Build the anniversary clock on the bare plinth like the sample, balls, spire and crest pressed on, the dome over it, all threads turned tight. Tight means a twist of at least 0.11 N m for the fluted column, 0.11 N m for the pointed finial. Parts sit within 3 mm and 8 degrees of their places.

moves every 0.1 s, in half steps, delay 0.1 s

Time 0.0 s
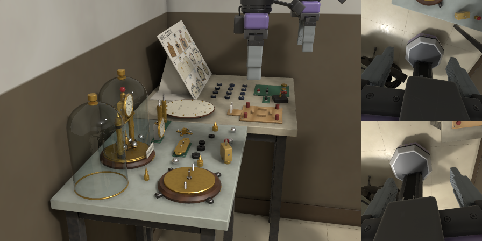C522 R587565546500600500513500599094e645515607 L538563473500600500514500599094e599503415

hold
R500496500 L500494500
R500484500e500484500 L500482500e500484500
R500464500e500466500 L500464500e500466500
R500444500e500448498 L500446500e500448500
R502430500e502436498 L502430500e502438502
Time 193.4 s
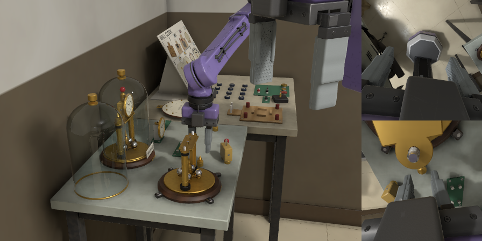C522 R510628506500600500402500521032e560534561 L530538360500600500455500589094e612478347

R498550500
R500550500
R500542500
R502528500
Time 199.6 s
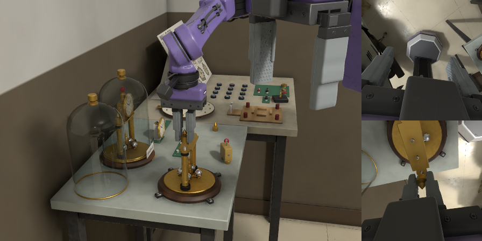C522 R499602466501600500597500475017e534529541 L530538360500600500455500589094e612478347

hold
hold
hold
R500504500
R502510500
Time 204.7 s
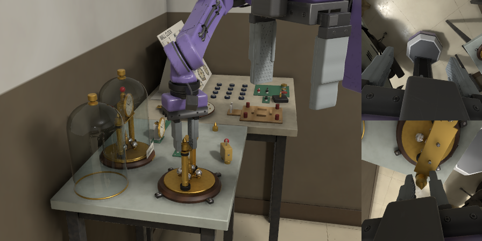C522 R499606466500600500593500535027e532521537 L530538360500600500455500589094e612478347

R500498500500408500500
R500500500500372500500e502510506
R500500500500352500500
R500500500500346500500
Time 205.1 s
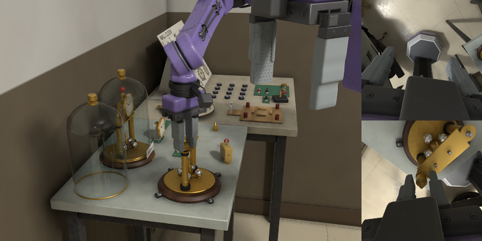C522 R499606466500600500569500572027e532521537 L530538360500600500455500589094e612478347

R500500500500344500500e502514506
R500500500500344500500
R500500500500342500500
R500500500500342500500e502514506
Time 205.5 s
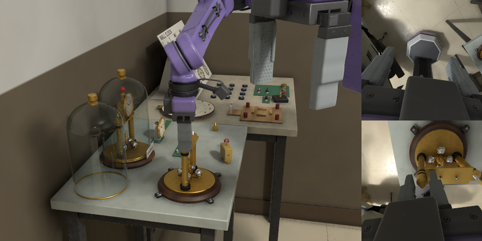C522 R499606466500600500495500600027e533523538 L530538360500600500455500589094e612478347

R500500500500342500500
R500500500500344500500
R500500500500344500500
R500500500500342500500e500514502
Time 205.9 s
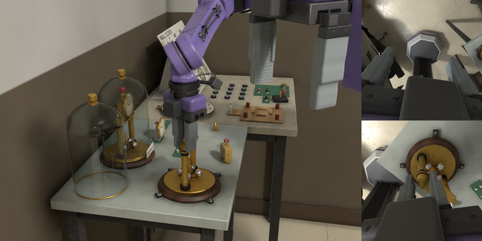C522 R499606466500600500423500564027e533525539 L530538361500600500455500589094e612478347

R500500500500342500500
R500500500500342500500
R500500500500344502500
R500500500500344502500
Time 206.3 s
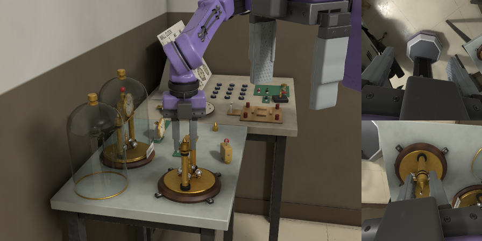C522 R499606466500600500401500487027e533527539 L530538360500600500455500589094e612478347

R502500500500344502500e502510504
R500500500500342500500
R500500502500342500500
R500500500500342500500
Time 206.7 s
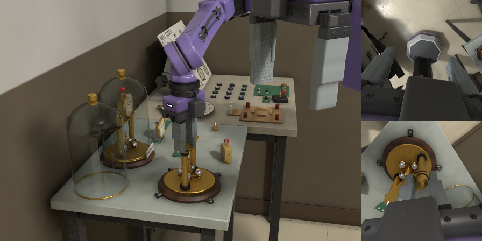C522 R499606466500600500441500419027e533528539 L530538360500600500455500589094e612478347

R500500500500342500500e500512504
R502500500500342500500
R500500500500344500500
R500500500500344500500
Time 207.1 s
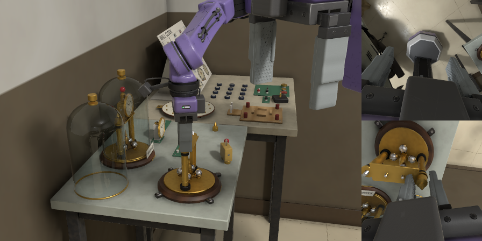C522 R499606466500600500510500400027e533529540 L530538361500600500455500589094e612478347

R500500500500344500500
R500500500500342500500
R500500500500350500500e502510504 Le500500500
R500498500500388500500
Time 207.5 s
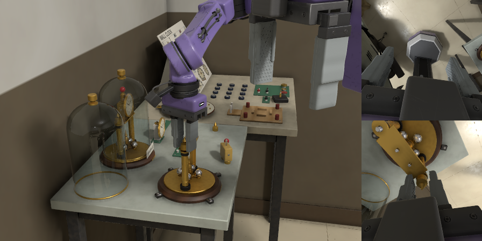C522 R499606466500600500585500448027e533530540 L530538360500600500455500589094e612478347

R500500500500434500500
hold
R500500500500490500473
hold
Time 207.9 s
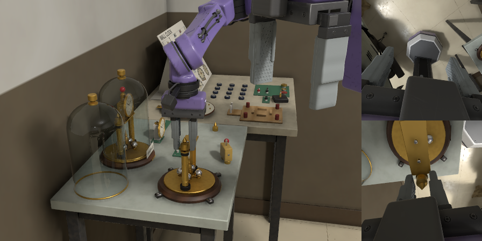C522 R499606466500600500599500484027e534531540 L530538361500600500455500589094e612478347

hold
hold
R502500500500508500500
R502500500500546500500
R502500500500590500500
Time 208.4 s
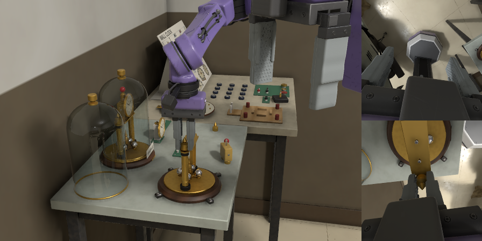C522 R499606466500600500599500483018e534531540 L530538361500600500455500589094e612478347

R502500500500628500500
R502500500500648500500
R502500500500654500500e500494502
R502500500500656500500
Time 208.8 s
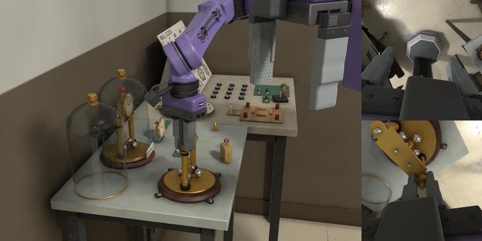C522 R499606466500600500570500429018e533530540 L530538360500600500455500589094e612478347

R502500500500658500500
R502498500500658500500e500498502
R502498500500658500500
R502498500500656500500
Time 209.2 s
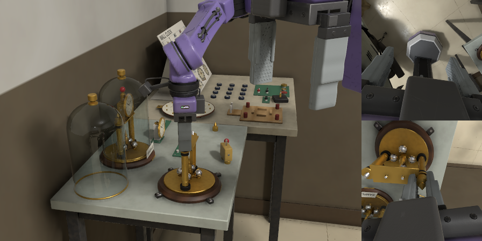C522 R499606466500600500495500400018e533529540 L530538360500600500455500589094e612478347

R502498500500656500500
R502498500500658500500
R502498500500658500500e500490500
R502498500500658500500
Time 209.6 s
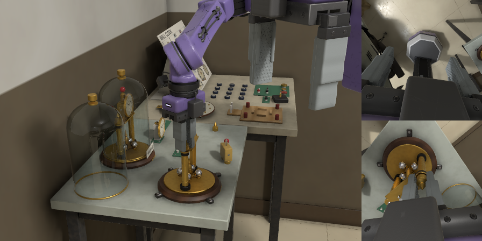C522 R499606466500600500424500435018e533528539 L530538360500600500455500589094e612478347

R502498500500658500500
R502498500500658500500e498494496
R502498500500658500500
R502498500500656500500
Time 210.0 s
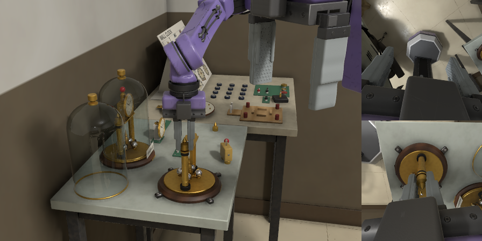C522 R499606466500600500401500512018e533526539 L530538360500600500455500589094e612478347

R502498500500656500500e500492500
R502498500500656500500
R502498500500658500500
R502498500500658500500e498492496
